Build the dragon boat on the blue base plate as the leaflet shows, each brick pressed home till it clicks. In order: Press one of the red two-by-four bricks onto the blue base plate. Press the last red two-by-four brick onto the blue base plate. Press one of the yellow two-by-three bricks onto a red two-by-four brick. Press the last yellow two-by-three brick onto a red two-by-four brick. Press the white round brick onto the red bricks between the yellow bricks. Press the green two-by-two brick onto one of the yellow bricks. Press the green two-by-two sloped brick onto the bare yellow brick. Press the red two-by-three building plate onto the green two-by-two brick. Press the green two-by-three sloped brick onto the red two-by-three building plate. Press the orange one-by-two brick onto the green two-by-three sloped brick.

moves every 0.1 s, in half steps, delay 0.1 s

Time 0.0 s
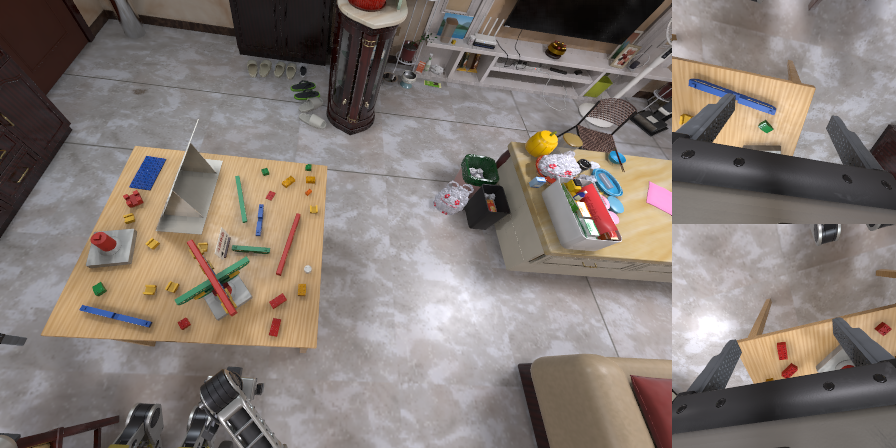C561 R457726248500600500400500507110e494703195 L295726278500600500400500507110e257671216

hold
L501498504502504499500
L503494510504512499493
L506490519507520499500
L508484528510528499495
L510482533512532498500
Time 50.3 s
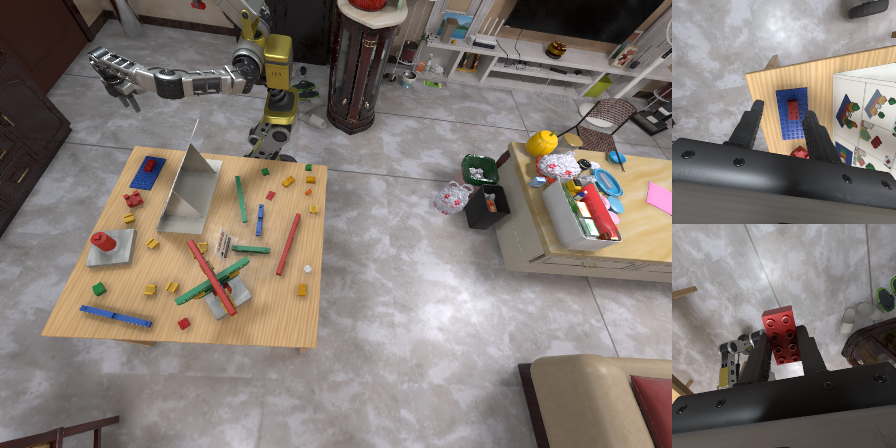C561 R344709691500600500524500597031e411676708 L308726511500600500589500454047e373671480

R493500535503536500500 L500436540500512500500e491474526
R493500532503534500500 L499456527500508500500e494480521
R495500525500528500500 L500478513
R497500518500520500500
R498500510500510500500
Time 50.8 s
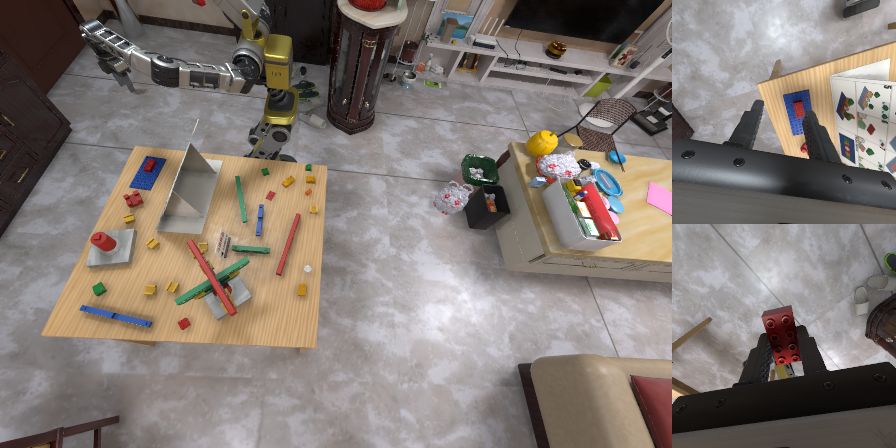C561 R343709699500600500553500585031e411676708 L308711520500600500584500446047e372665486

hold
hold
hold
B500500501
B500500505
B500500510
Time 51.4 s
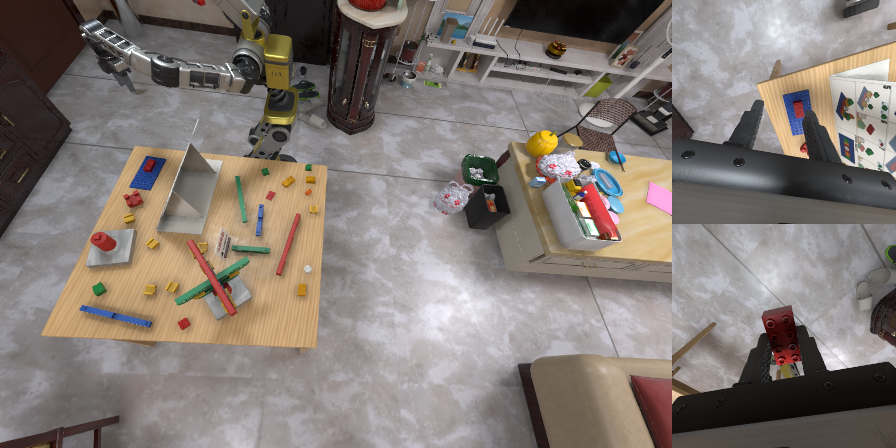C561 R342709700500600500557500582031e410676708 L308711519500600500584500446047e372665486

B500500515
B500500520
B500500526
R499500498 B500500531
L500500497 B500500536
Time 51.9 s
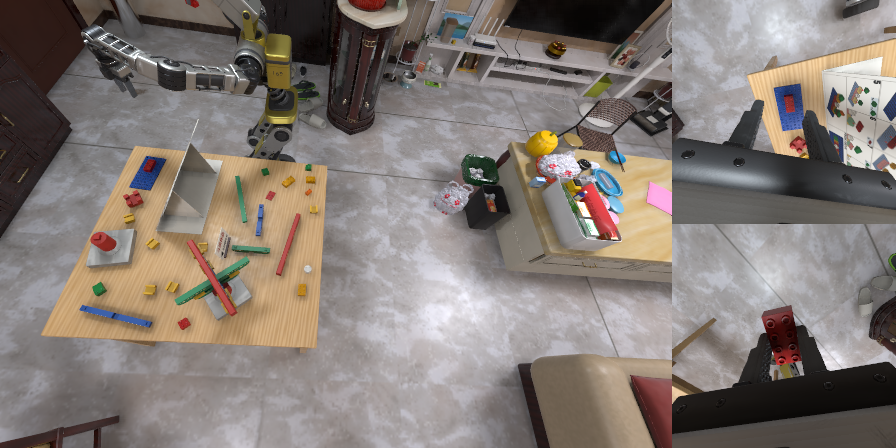C561 R334709693500600500551500586031e403676706 L313711510500600500588500452047e378665482

B499500540
B499500545
B499500550
B500500554
R499500498 B500500558
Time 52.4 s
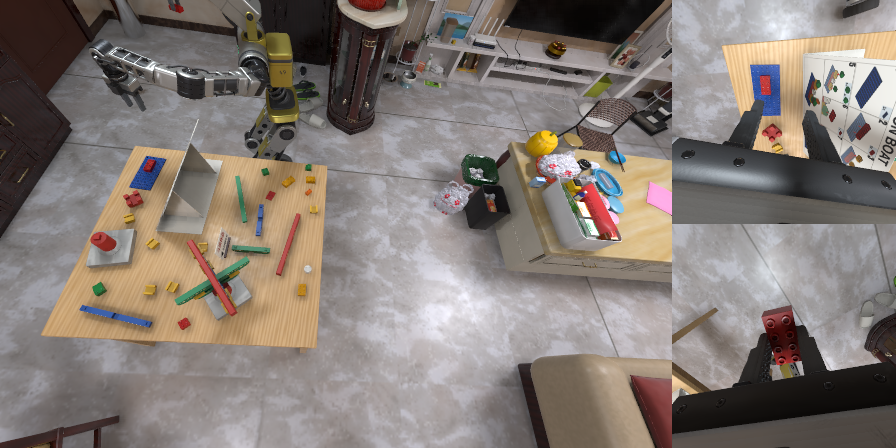C561 R316709671500600500534500594031e379676696 L329711487500600500595500469047e399665472

B500500562
B499500566
L502500499 B499500569
B499500572
B500500575
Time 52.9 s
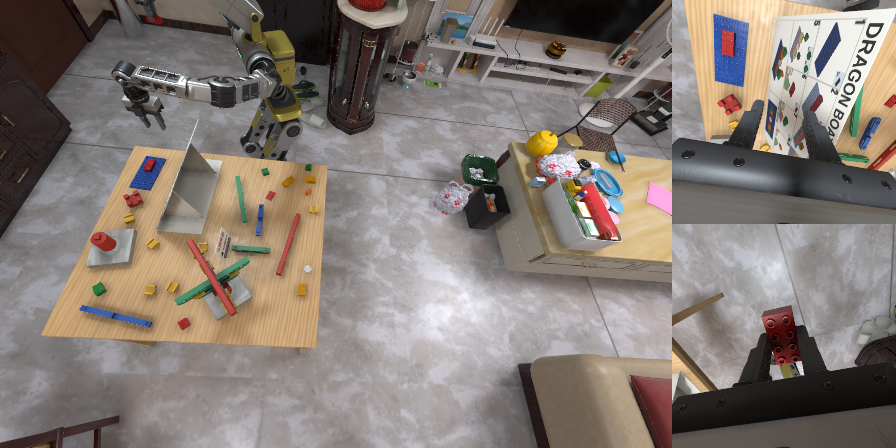C561 R300709641500600500513500599031e359676682 L353711465500600500600500491047e422665465

B500500578
B499500580
R502500499 B499500582
B499500584
B499500586
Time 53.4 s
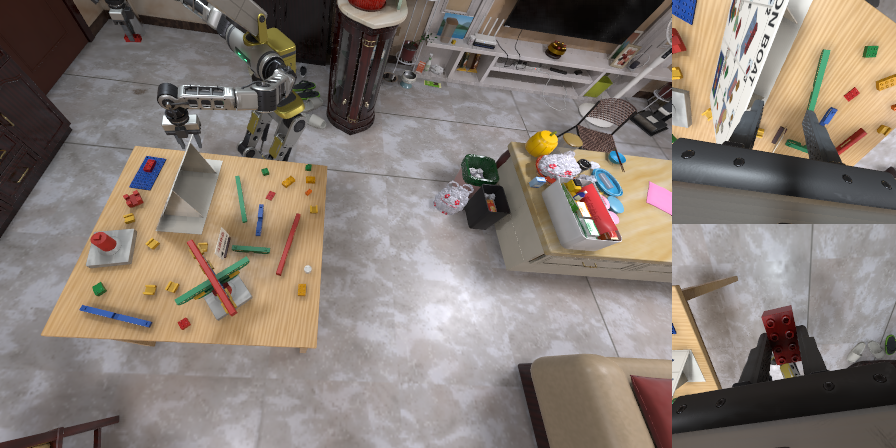C561 R289709597500600500483500599031e334676654 L392711444500600500598500520047e457665465

R499500498 B499500587
B500500588
B500500588
B499500588
L501500502 B499500588
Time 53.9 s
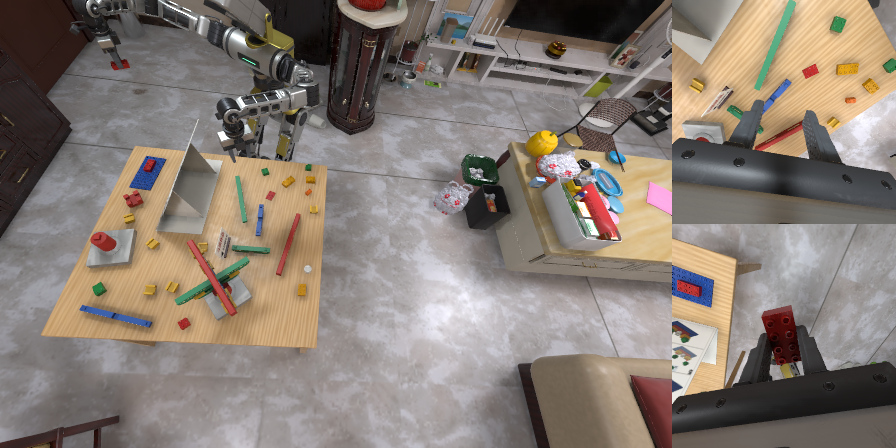C561 R293709547500600500452500588031e318676616 L439711436500600500586500551047e494665476

B499500588
B499500587
B499500586
B499499584
B500499583
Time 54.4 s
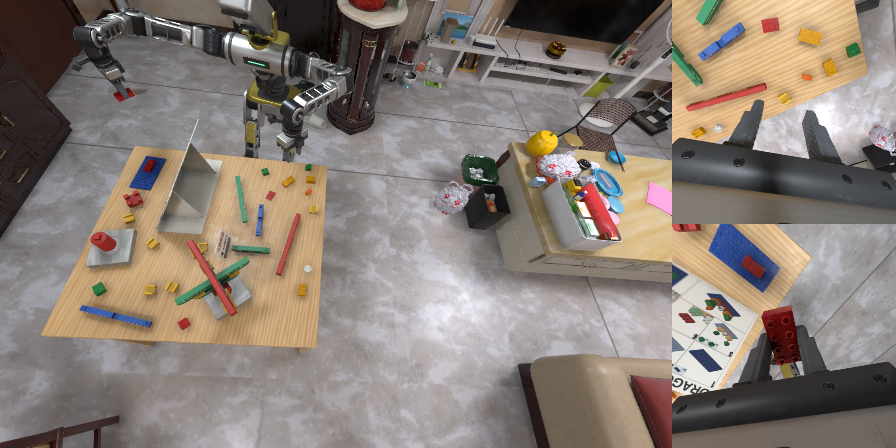C561 R313709502500600500427500568031e314676574 L487711443500600500566500576047e526665498

B500500581
B500500578
B499500575
B499500573
R498500501 B499500570
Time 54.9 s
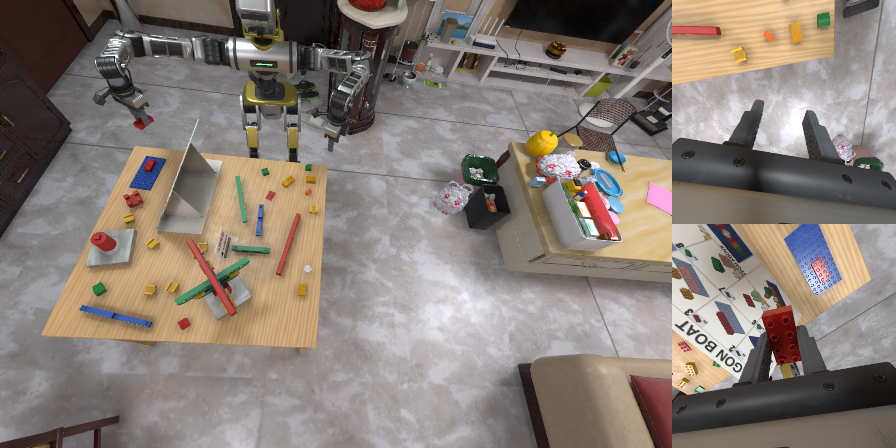C561 R342709468500600500410500544031e322676537 L526711462500600500541500591047e547665527

B500500566
L499500498 B500500562
R498500501 B500500559
B499500555
B499500551
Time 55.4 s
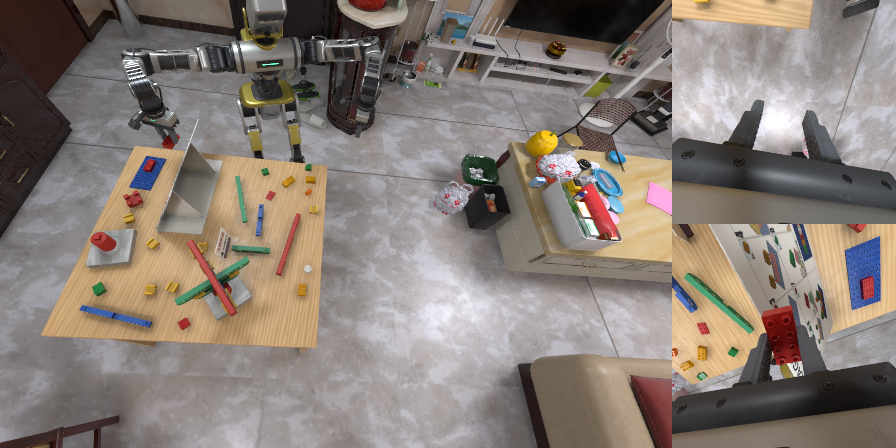C561 R372709448500600500402500522031e337676510 L552711485500600500518500598047e558665554

B499500546
B500500541
B500500536
R497500500 L499500498 B500500531
B500500526
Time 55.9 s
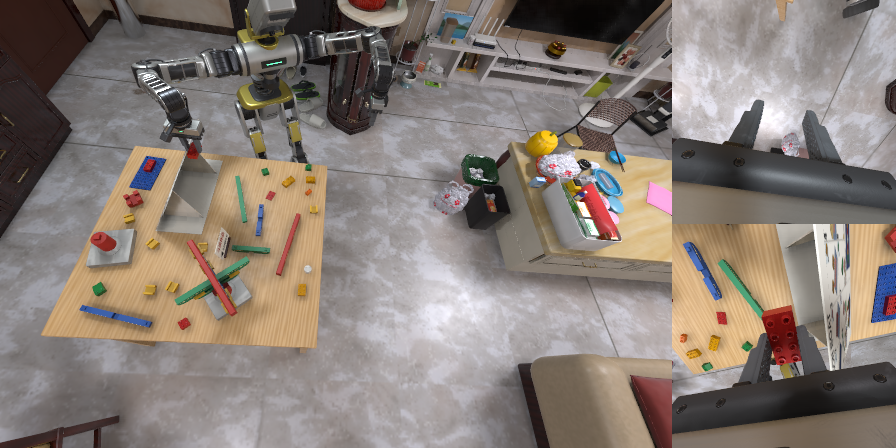C561 R394709439500600500400500506031e350676494 L566711503500600500503500600047e561665574

B500500522
B500500517
R498500501 L499500498 B500500511
B500500505
hold
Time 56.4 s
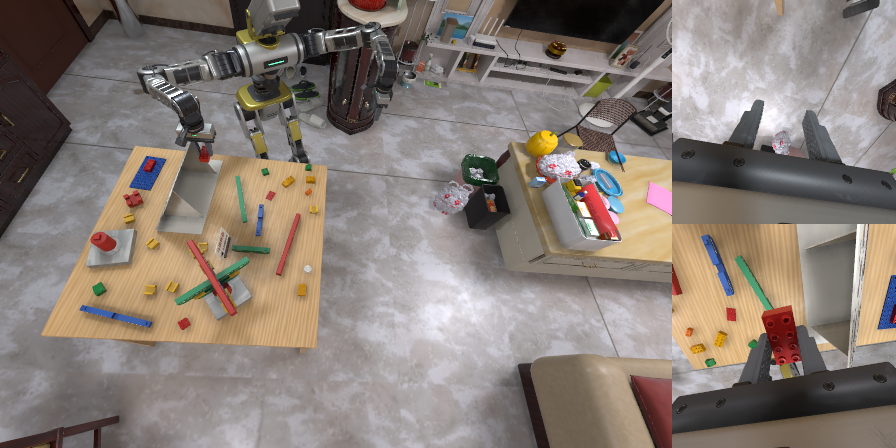C561 R403709436500600500400500500031e357676488 L571711511500600500496500600047e562665582

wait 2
R497500500
R478502495499500498500
R455502491499500496500
R427504486500502494500
R404508482499502493500
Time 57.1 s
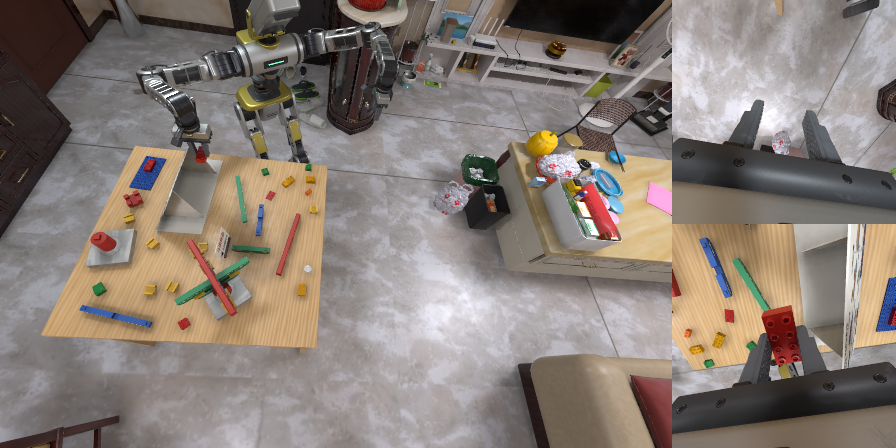C561 R398709435501600499400501500031e355678489 L571711511500600500496500600047e562665582

R393514486498502494500
R393522491499502496500
R395530497500504497500
R397540506499504498500
R402550515
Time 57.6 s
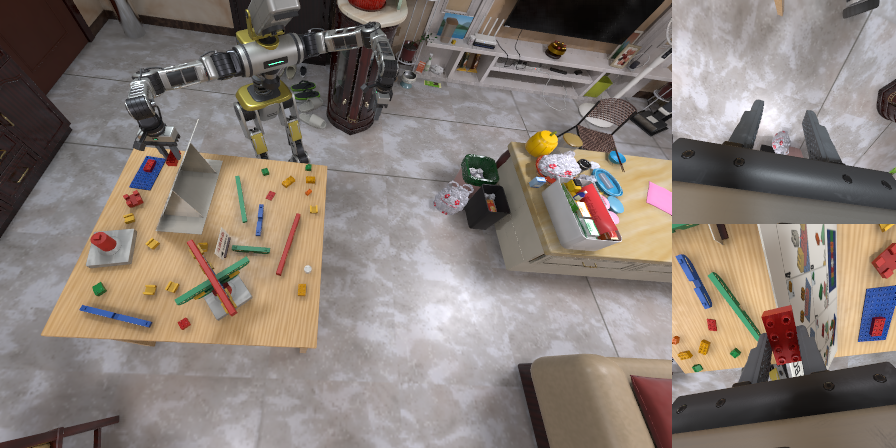C561 R371714432507600499400507502031e346686496 L571711511500600500496500600047e562665582

R406558522500504500500
R414564529501504502500
R418570533500504503500
R425574538501504504500e478554548
R429576540501504504500
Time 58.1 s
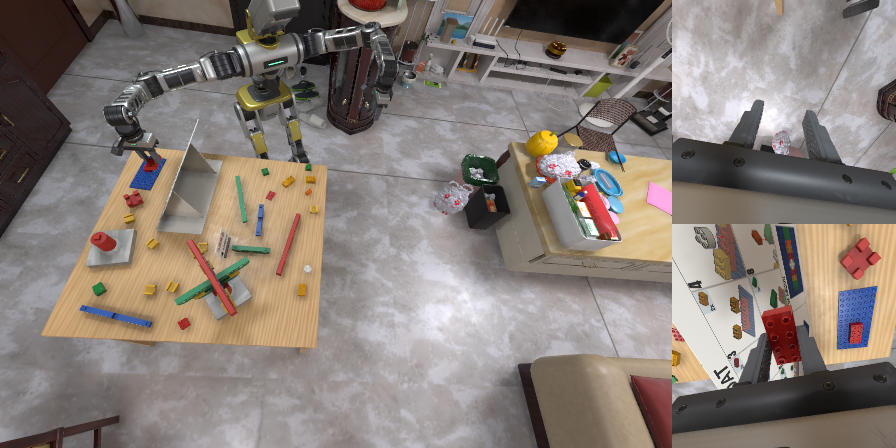C561 R347730439507600498400507505031e337698508 L571711511500600500496500600047e562665582

R434578540501502504500
R434580543501502504500e481526555
R435580545501504504500e484524553
R434580543501504504500
R434582540
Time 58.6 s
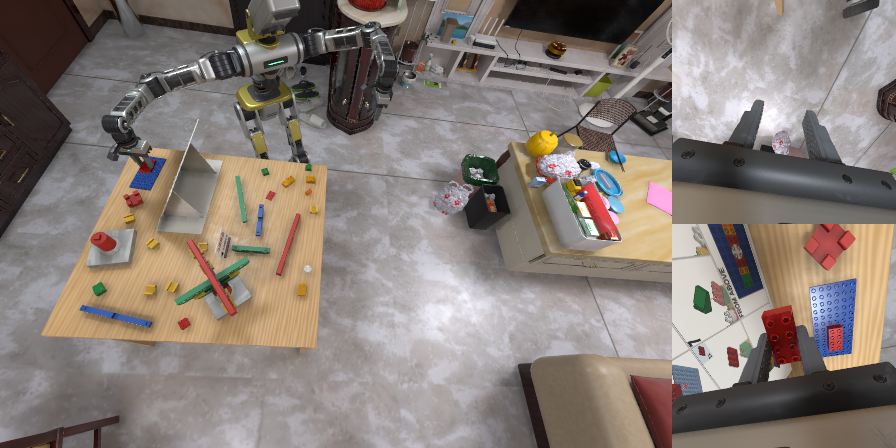C561 R329751450503600499400503508031e333708521 L571711511500600500496500600047e562665582

R434582540500502503500
R433580539500504503500e498520528
R435576532500504503500e503522519
R449568523e504516507
R466560516e504514499
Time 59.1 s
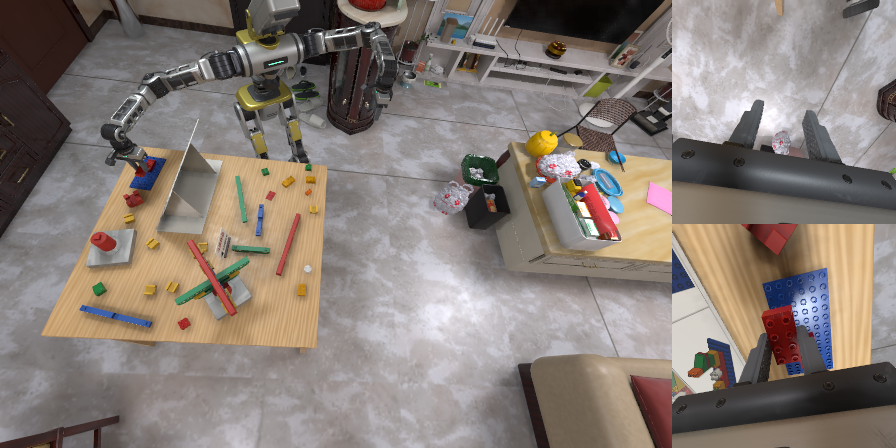C561 R311772460501600500401501511031e332714529 L571711511500600500496500600047e562665582

R485550507e505514496
R496542501
R499524498
hold
R500500500
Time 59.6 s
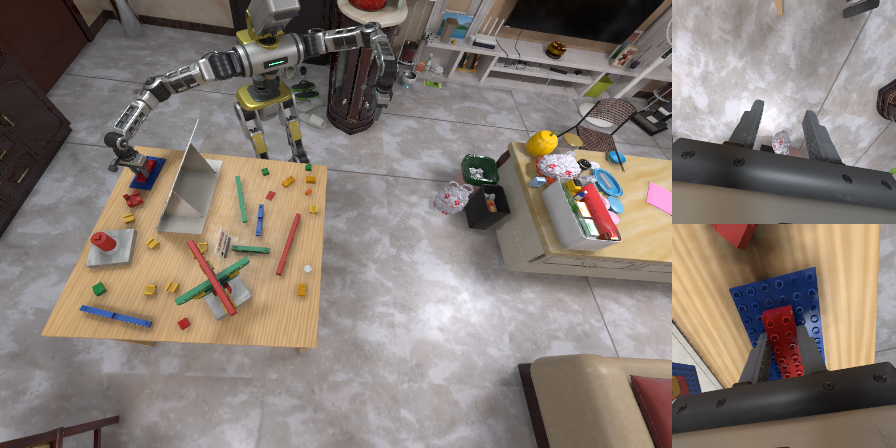C561 R307785462500600500401500511031e333717528 L571711511500600500496500600047e562665582

hold
hold
R503504503
R501506504500502503500
R500506503
R500504500500500500500
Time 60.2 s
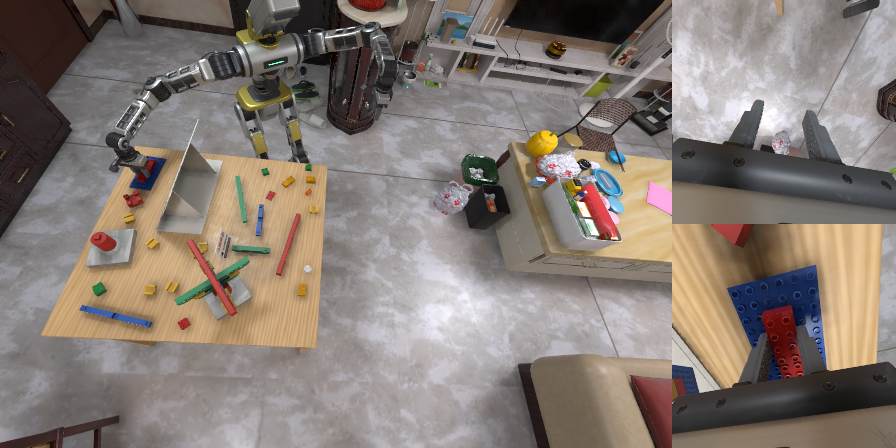C561 R307786463499600500401499512031e333717529 L571711511500600500496500600047e562665582

R502502499
R503502500
R501502502
R497502503
R497502500
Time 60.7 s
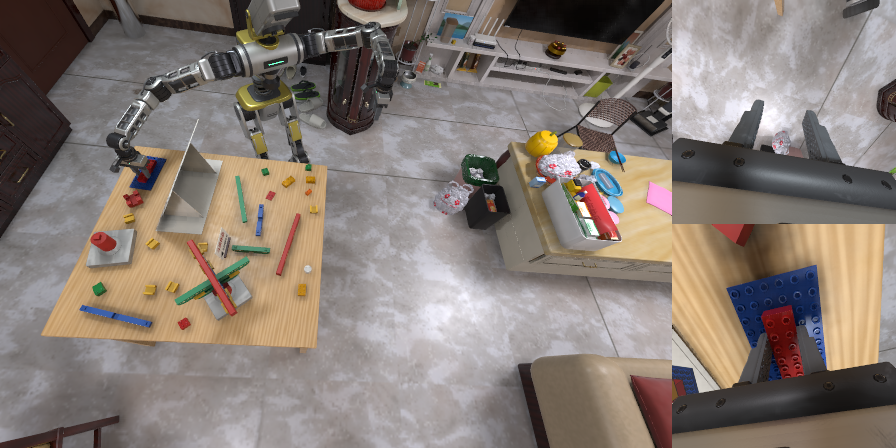C561 R307786463500600500401500512031e333717529 L571711511500600500496500600047e562665582

R500504500
R502510499
R500518500
R500524500
R500530500
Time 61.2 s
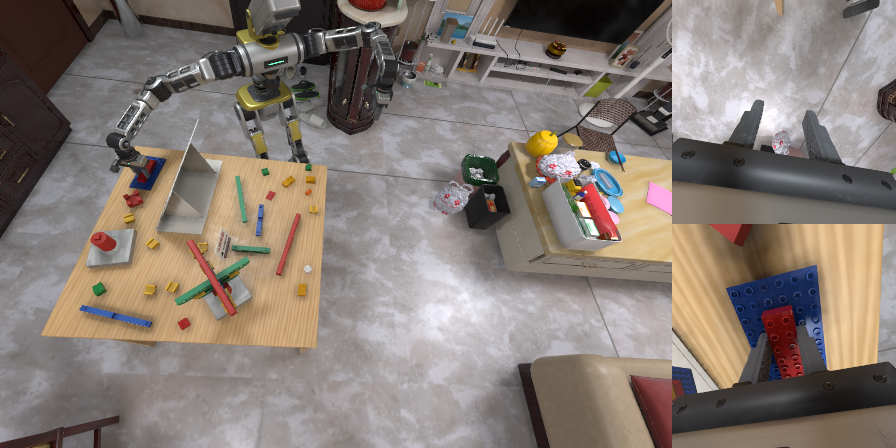C561 R307786463499600500401499512031e333717529 L571711512500600500496500600047e562665582

R500528500
R500524500
R500514500
R500504500
R500502500
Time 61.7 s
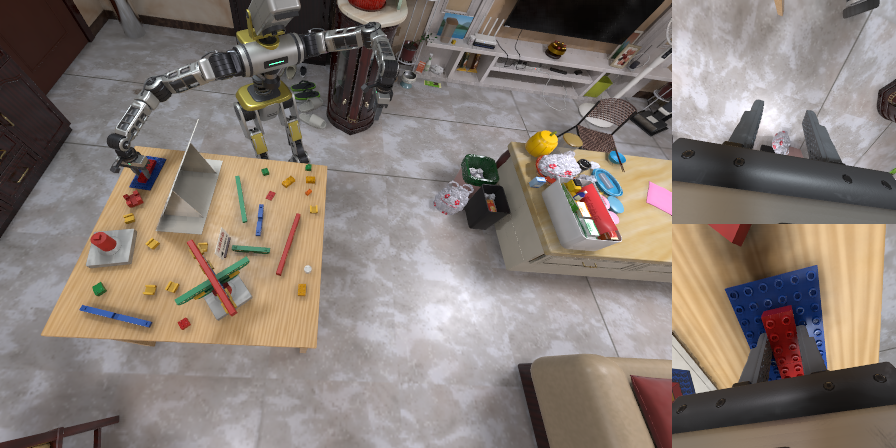C561 R307787463499600500401499512031e333717528 L571712511500600500496500600047e562665582

hold
hold
hold
R501500502500500500517
hold
R502500499
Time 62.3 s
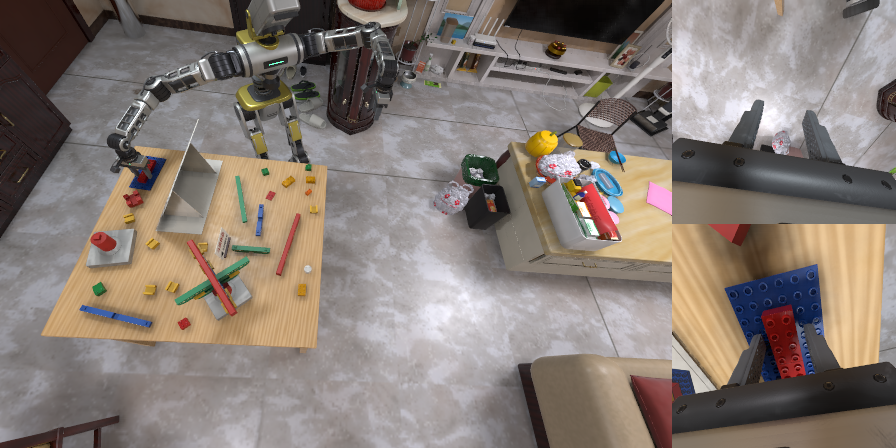C561 R307787463499600500401499512048e333717529 L571711511500600500496500600047e562665582

hold
R500488500e501504502
R500466500
R513444491499496498500
R539428478497488497500
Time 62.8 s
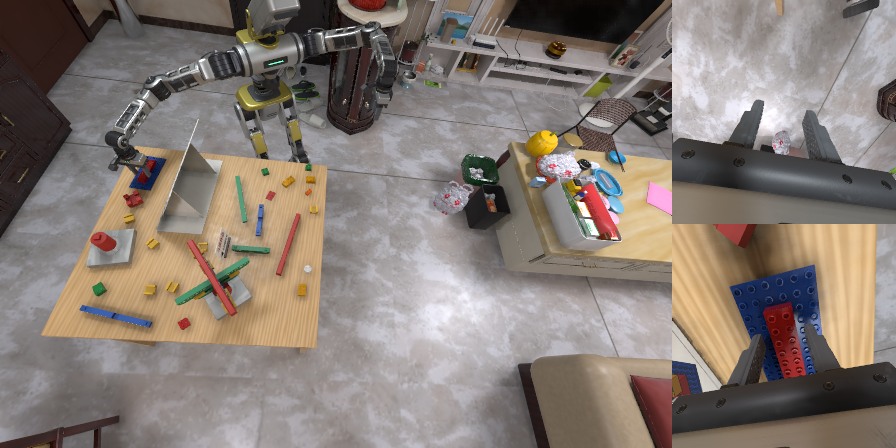C561 R307782463499600499401499512048e333717530 L571711511500600500496500600047e562665582

R558418466495480497500e496486498
R567416461493478498500e498490491
R567416461493478498500e500488484
R568418463495476497500e501482476
R568416463495476497500e502478472
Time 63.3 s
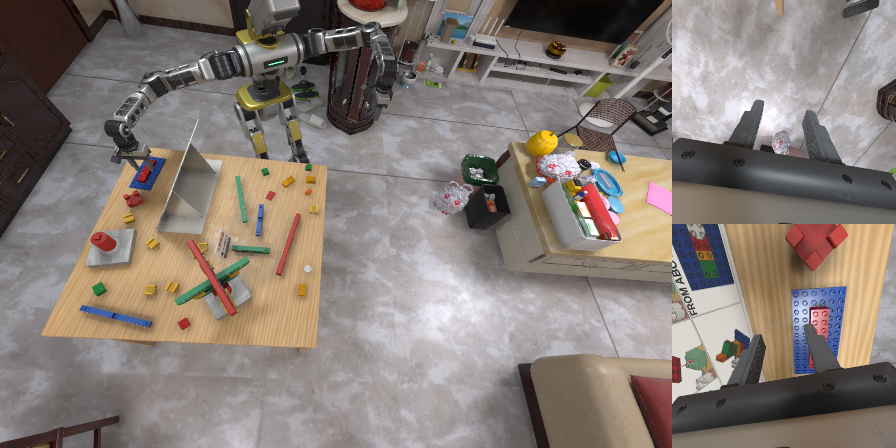C561 R323760453502600494400502493048e332713529 L571711511500600500496500600047e562665582

R568416463494476500500e504476465
R568416463494476500500e507476459
R568416466494474500500e509474458
R569416467496472501500e512468453
R572418467496472501500e515464450
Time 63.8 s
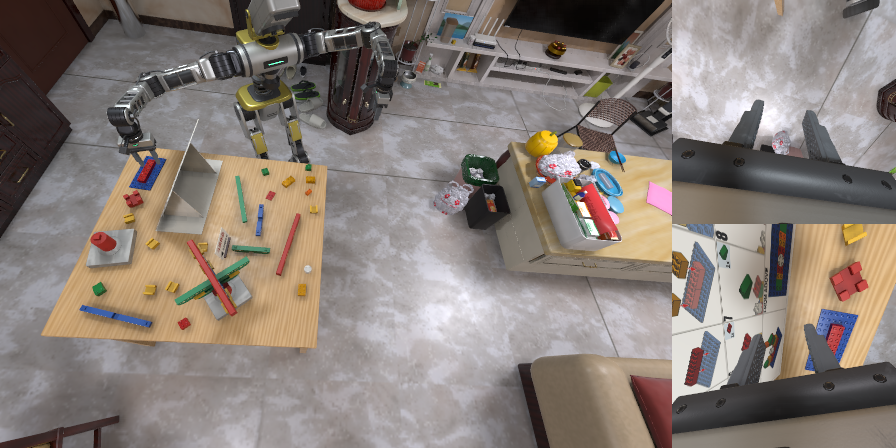C561 R341738444504599489404501470048e333706519 L571711511500600500496500600047e562665582

R578420471496470501500e518464450
R580426477497468503500
R588434483498466504500
R597446491500464503500
R603464501501464504500
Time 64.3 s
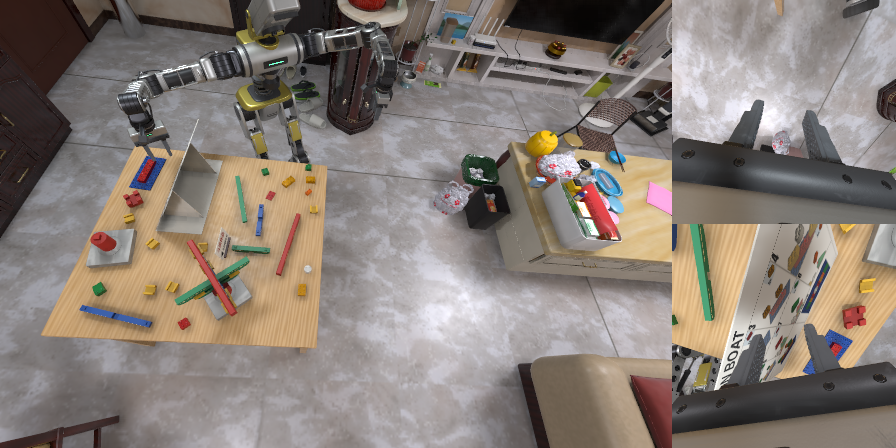C561 R363718438505599488417497444048e338696507 L571711511500600500496500600047e562665582

R607484509501466504500
R608502516501466504500
R608518521504470505500
R606528525504472505500
R603536528503474503500e528476474
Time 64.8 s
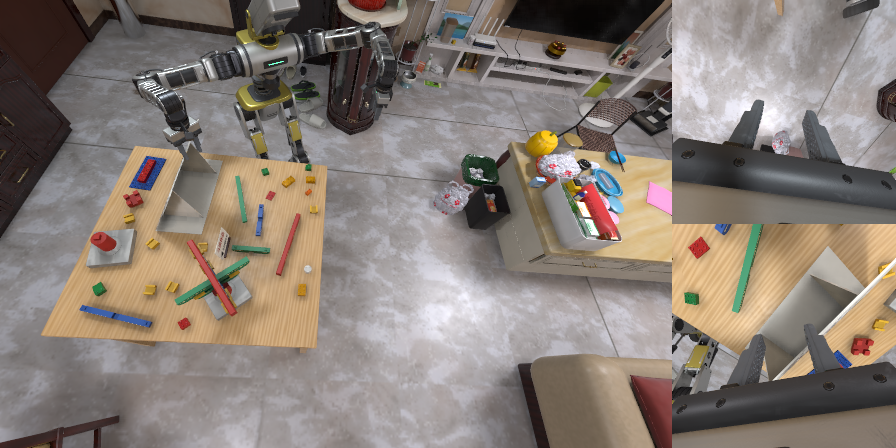C561 R391717441503600491438495422048e345689497 L571711511500600500496500600047e562665582

R601542529504476502500
R598546529503480500500
R598552529503480500500
R598552529503480500500
R597552528501480502500
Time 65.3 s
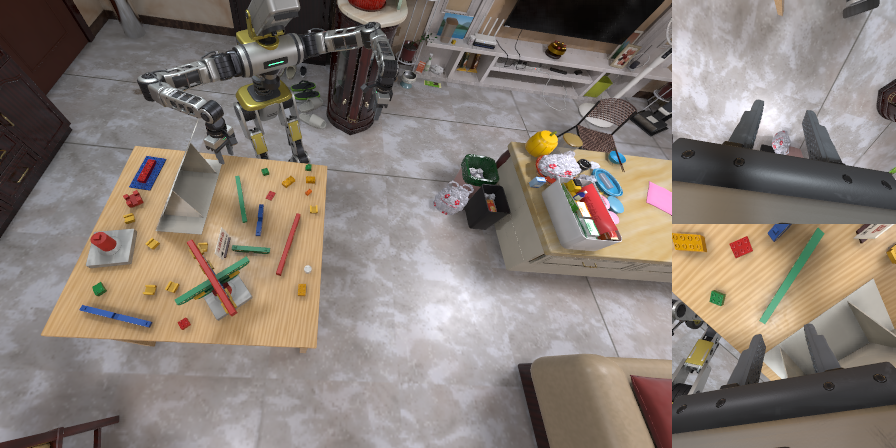C561 R418729449502600495456496410048e354684489 L571711511500600500496500600047e562665582

R596552529501482502500
R594554527503484500500
R594554527503484500500
R594556527503484500500e582496464
R594556527501484502500
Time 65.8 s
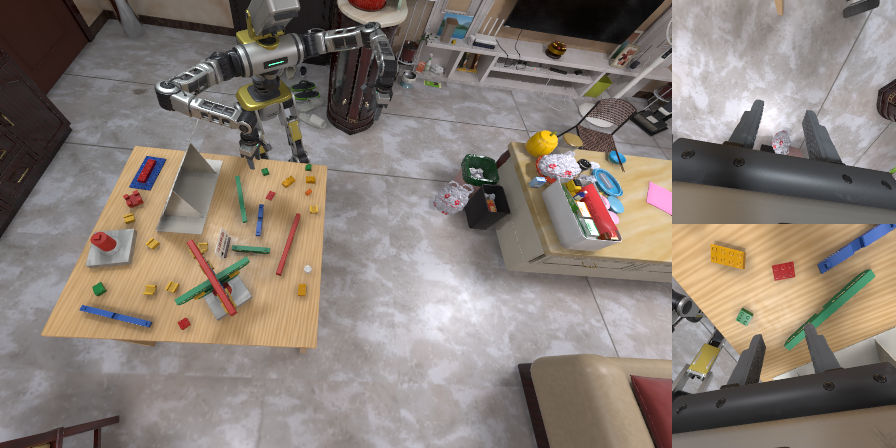C561 R444743456501600497471497404048e371682478 L571711511500600500496500600047e562665582

R594556527500484500500
R594558527502484499500
R595556525502484499500
R595556525502484499500
R594556527500484500500
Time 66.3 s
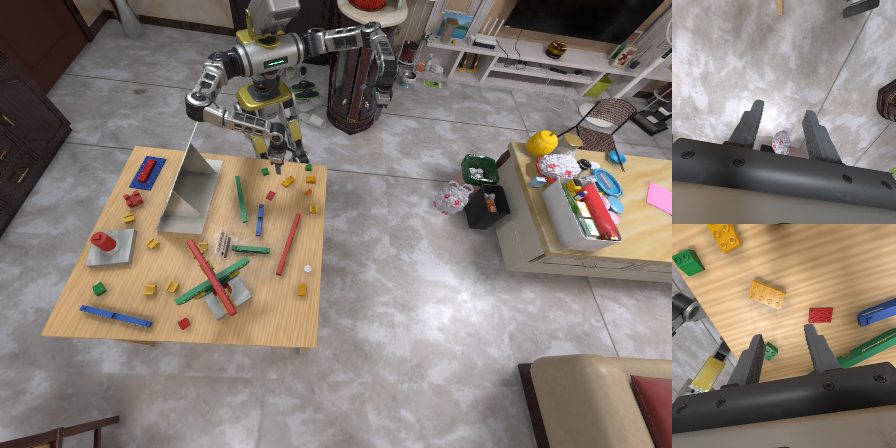C561 R469759463500600499486499401048e396685471 L571711511500600500496500600047e562665582

R593556526500486500500
R595556525502486499500
R592556524502486499500e598534522
R581550521500488500500
R561536516499490498500
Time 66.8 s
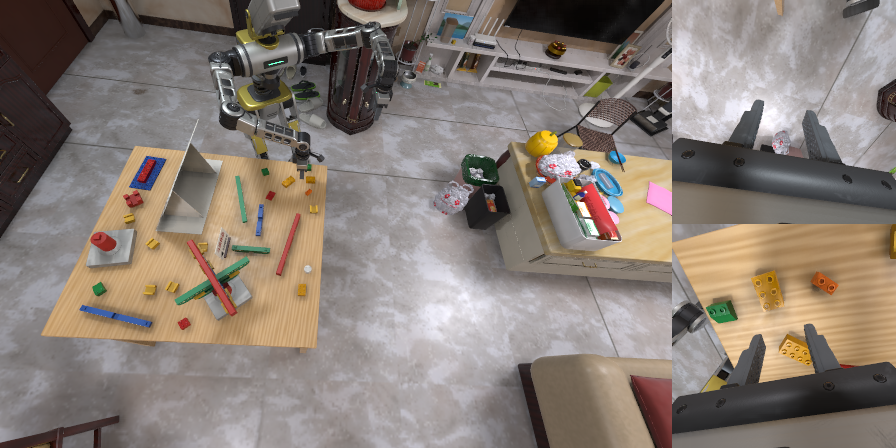C561 R495775471499600500500500400048e428696475 L571711511500600500496500600047e562665582

R536522509499494498500
R514508501
hold
hold
hold
hold
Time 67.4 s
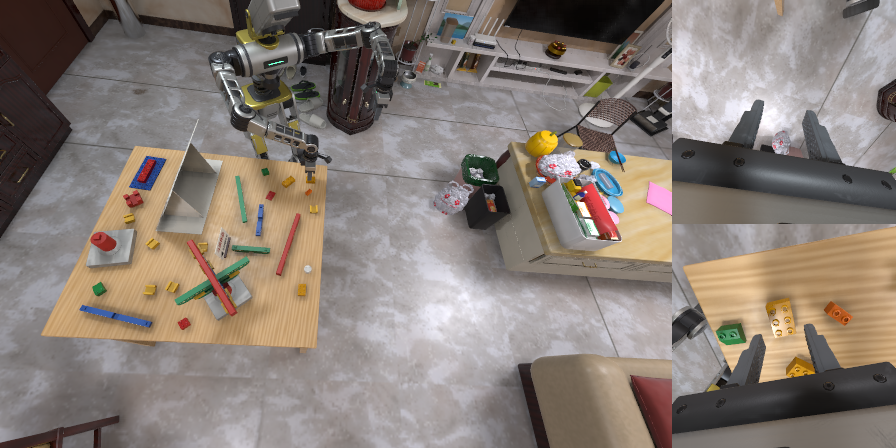C561 R500778472500600500503500400048e432699477 L571711511500600500496500600047e562665582

R500500497
hold
hold
hold
R498512501
R498526504
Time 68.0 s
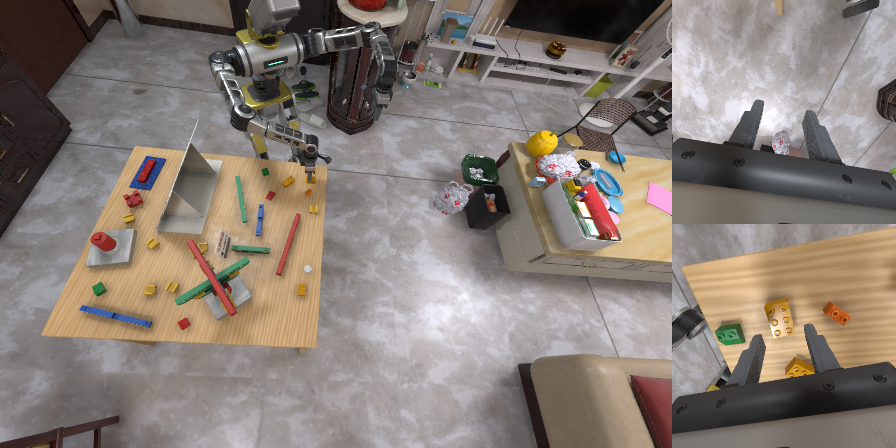C561 R500778472500600500503500400048e432699477 L571711511500600500496500600047e562665582

R498540504
R498544504
R500540503
R500530503
R500516500
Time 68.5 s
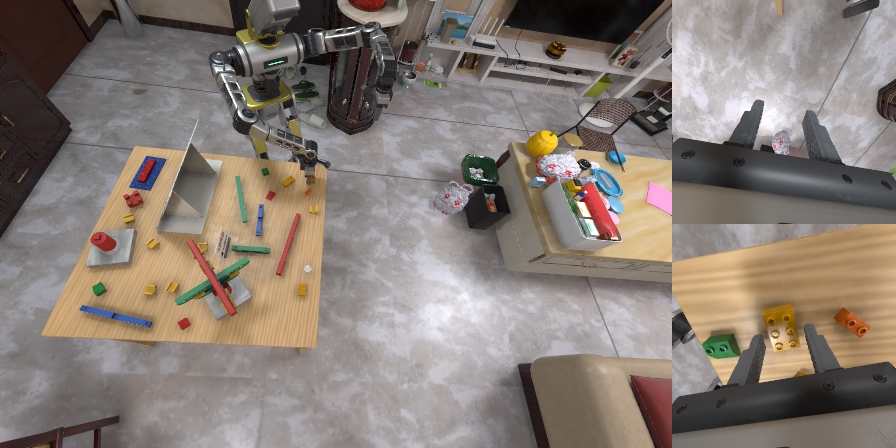C561 R500788473500600500503500400048e434704478 L571711511500600500496500600047e562665582

hold
hold
R500500500500500500460
R500500500500500500460
R500500500502500499469
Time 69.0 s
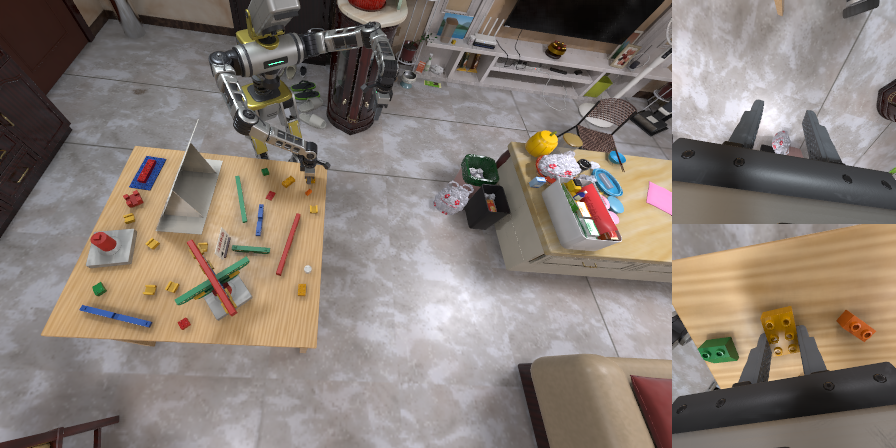C561 R500789473500600500503500400031e434706478 L571711511500600500496500600047e562665582

hold
R500498500
R500486500
R502468499
R502448499
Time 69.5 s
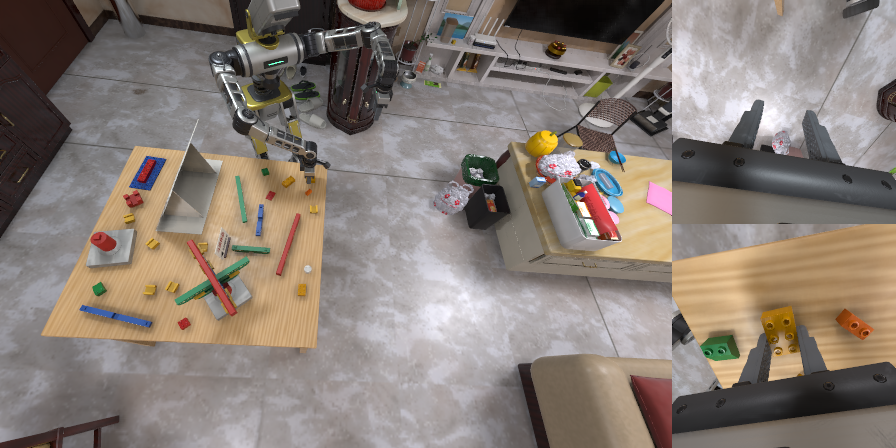C561 R500787473501600500503500400031e433705478 L571711511500600500496500600047e562665582

R500438500
R500444500
R500462500501500502500
R500480500
hold
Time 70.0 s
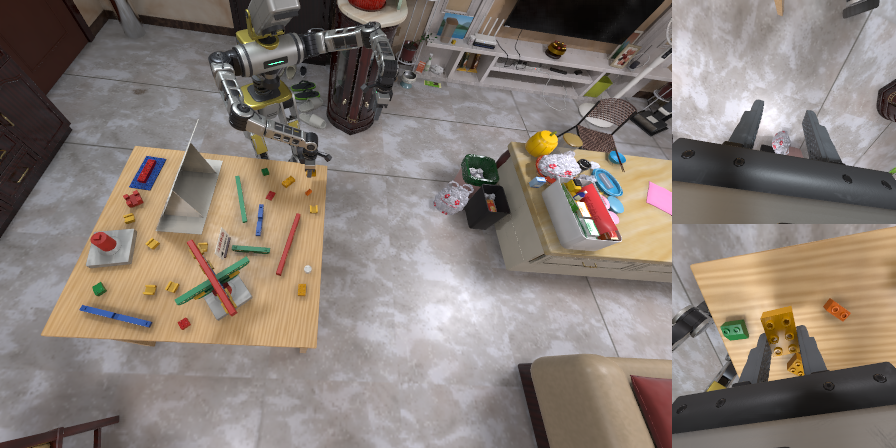C561 R500775473500600501503501400031e431698476 L571711511500600500496500600047e562665582

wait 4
R501502502
hold
hold
hold
R482488494500502500500
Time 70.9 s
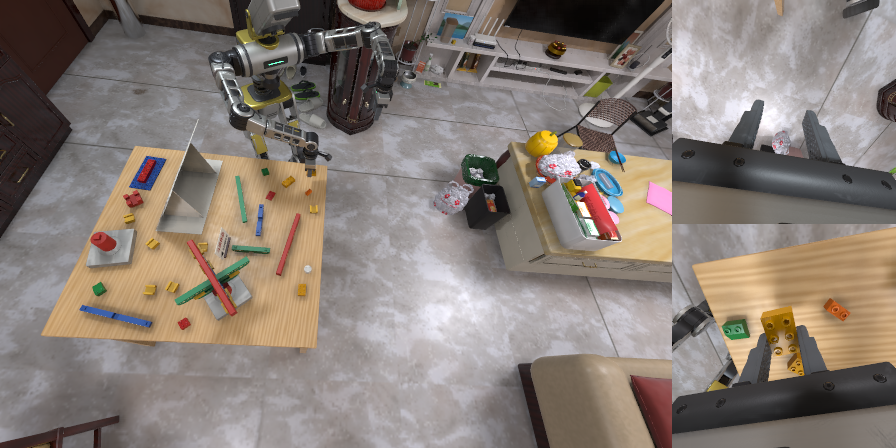C561 R500775473500600501503501400031e431697476 L571711511500600500496500600047e562665582

R461476486500506500500
R440460472499510498500
R425448467500512500500
R415442465500512500500
R413442466498514501500
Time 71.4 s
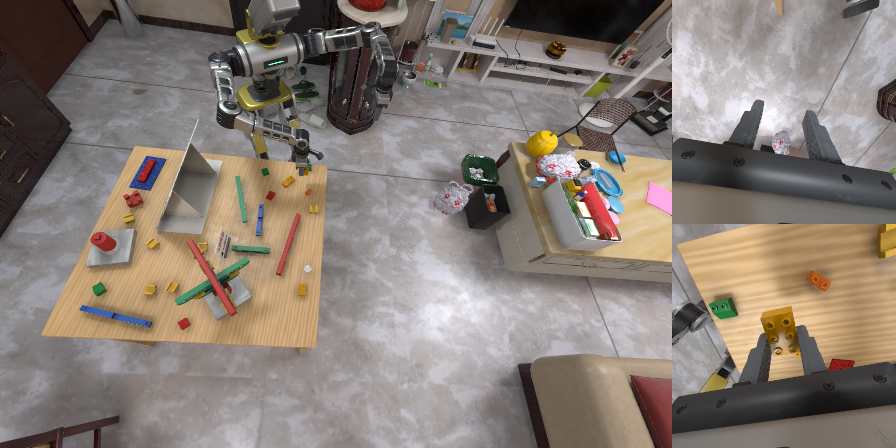C561 R488767468501600500497500400031e419692472 L571711511500600500496500600047e562665582

R413442466498514501500
R415442465500514500500e415466502
R414444463500514500500e414470507
R412444465500514500500e414476513
R412444465500514500500
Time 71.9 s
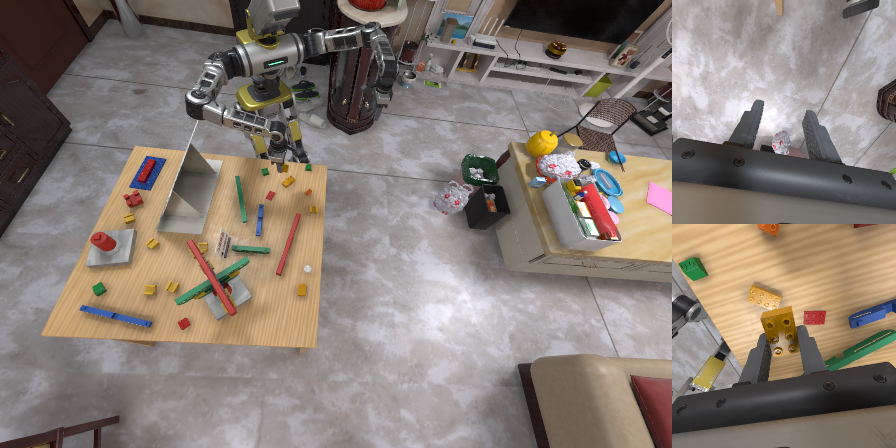C561 R465751459501600499484499401031e395683471 L571711511500600500496500600047e562665582

R412444465498516501500
R412444465498516501500
R412444465498516501500
R412444465499518498500
R412446465499518498500
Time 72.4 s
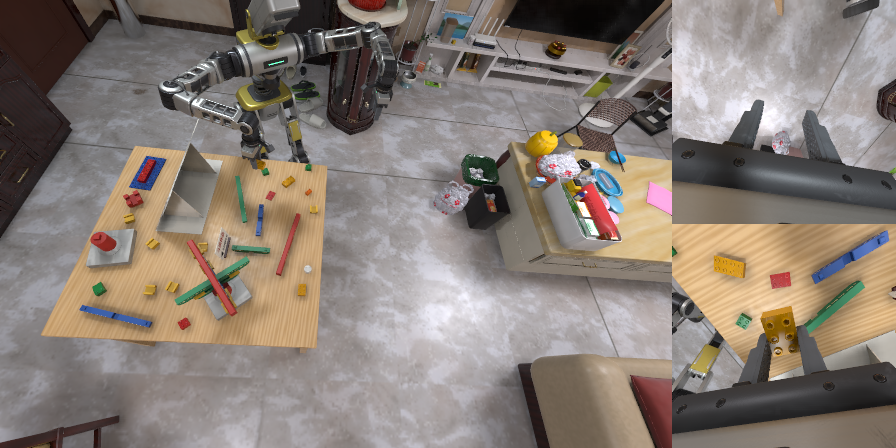C561 R442736450501600498470498405031e373680477 L571711511500600500496500600047e562665582

R411448466497520500500
R409448467497520500500e452496530
R407450468499522498500
R406452470499522498500
R403456470499524498500
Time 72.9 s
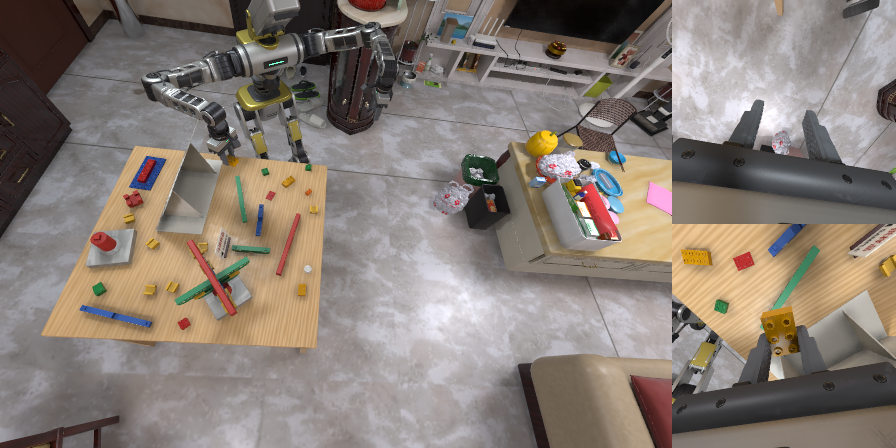C561 R417722441503600496453498412031e359680486 L571711511500600500496500600047e562665582

R403460472497526500500
R400466475497528500500
R395474479499530498500
R392486484499534498500
R392498490499536498500
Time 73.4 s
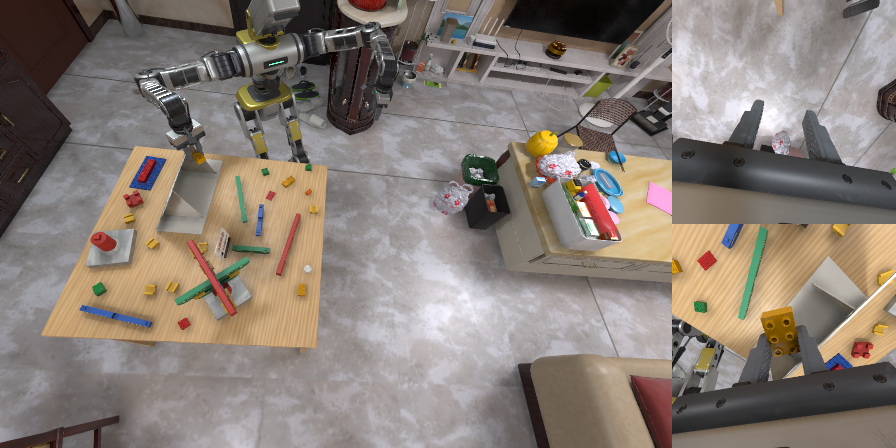C561 R391712434504600493433498426031e350684492 L571711511500600500496500600047e562665582

R394512499500536497500
R396526504500536497500
R401540513502534499500
R406552519502534499500
R412560523502532499500
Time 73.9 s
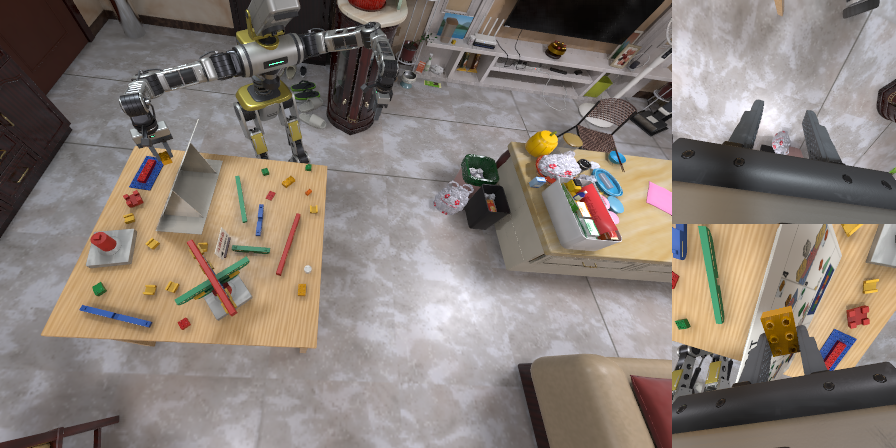C561 R363717435504600492412500452031e341692502 L571711511500600500496500600047e562665582

R416566524503528500500e476542546
R421570528503526500500e479542544
R425574530503526500500e482540544
R425576532503524500500
R428578533503522500500
